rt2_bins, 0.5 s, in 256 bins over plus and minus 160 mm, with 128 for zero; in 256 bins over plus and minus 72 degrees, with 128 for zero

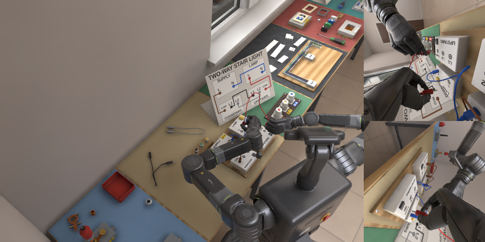R 430 -270 101, 84 11 -53, -13 99 2, 1, tips 17 34 125, 16 55 126, 7 45 63, -10 43 56, -22 42 51. L 484 -156 134, 84 7 -54, -8 100 0, 1, tips 16 -35 124, 18 -56 125, 6 -45 63, -10 -43 56, -22 -41 51. Base. Camera -217 588 1379, 55 -30 -78, -51 -86 -3

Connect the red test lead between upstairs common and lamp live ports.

0 128 127 121 128 128 128 255 128 120 131 127 135 131 128 128 128 128 128 128 128 128 128 132 122 102 128 128 130 255 130 128 127 128 128 128 128 128 128 128 128 128 128 128 128 128 128 128
